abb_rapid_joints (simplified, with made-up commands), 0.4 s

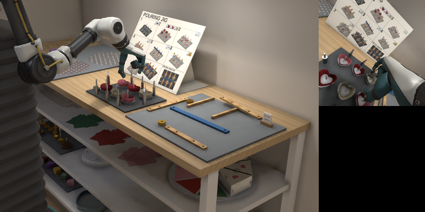R joints 0 15 111 7 -75 15, 442 -313 907, 0 0 -100, 99 -16 0, 41, tips 15 8 120, 15 84 120, 7 44 74, -10 40 66, -22 39 59. Torso joints 438. Base. Camera -762 -1435 1447, 72 58 -38, 64 -77 1
MoveAbsJ [0.4,15.4,111.5,7.0,-75.4,14.8], v10, fine, tool0;
g_MoveTo 41.5;
Set_thumb [15.3,7.6,119.7];
Set_index [15.0,84.2,120.1];
Set_middle [6.6,43.9,74.2];
Set_ring [-9.9,39.9,65.8];
Set_little [-21.7,39.3,59.3];
Set_torso [438.1];
Set_base [0.0,0.0,0.0];

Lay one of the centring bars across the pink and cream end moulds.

MoveAbsJ [3.6,14.5,107.1,-3.3,-78.1,29.8], v150, fine, tool0;
g_MoveTo 23.1;
Set_thumb [16.5,21.1,106.4];
Set_index [16.1,74.3,107.1];
Set_middle [6.6,43.8,74.2];
Set_ring [-10.0,39.8,65.8];
Set_little [-21.5,39.3,59.3];
Set_base [0.1,0.1,0.0];
